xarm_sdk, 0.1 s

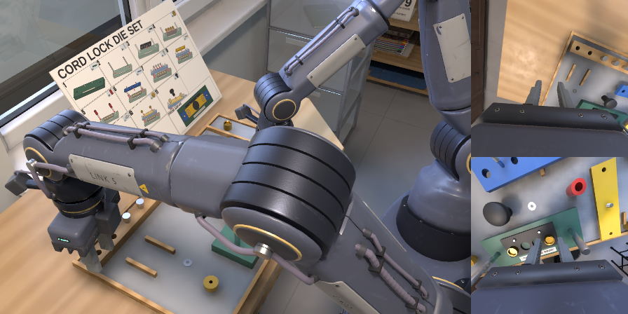R 393 -51 67, 0 0 -100, -26 -97 0, 32. L 530 293 161, 0 0 -100, 24 -97 0, 32. Base. Camera 147 561 740, 35 -65 -67, -88 -47 0
right.set_servo_cartesian([393.5, -50.5, 67.3, 179.9, -0.2, -15.1])
right.set_gripper_position(246)
left.set_servo_cartesian([529.9, 293.2, 160.7, -179.9, 0.1, 14.0])
left.set_gripper_position(246)
base.move(0.0, 0.0, 0.0)

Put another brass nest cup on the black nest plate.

right.set_servo_cartesian([393.4, -50.5, 112.7, 179.8, -0.1, -14.6])
right.set_gripper_position(269)
left.set_servo_cartesian([529.8, 293.0, 160.8, -179.8, 0.1, 13.9])
base.move(0.1, 0.2, 0.0)
